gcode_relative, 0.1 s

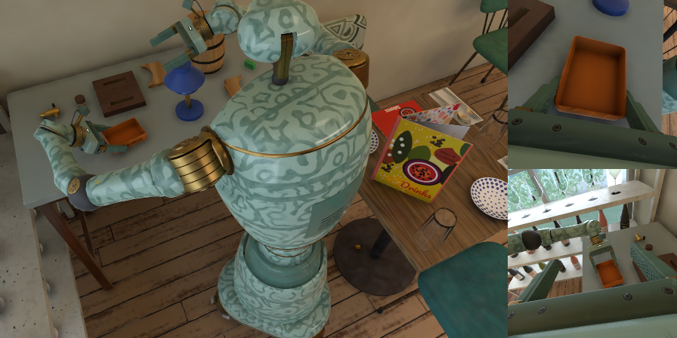R 482 89 1128, 23 92 -31, 97 -24 1, 110. L 548 277 838, -5 -78 -62, -100 6 0, 89. Base. Camera -393 487 1850, 45 -39 -81, -64 -77 2

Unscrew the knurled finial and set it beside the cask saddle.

T2 G91 G1 X0.3 Y0.0 Z2.1 A0.0 B0.0 C0.0 S79.5
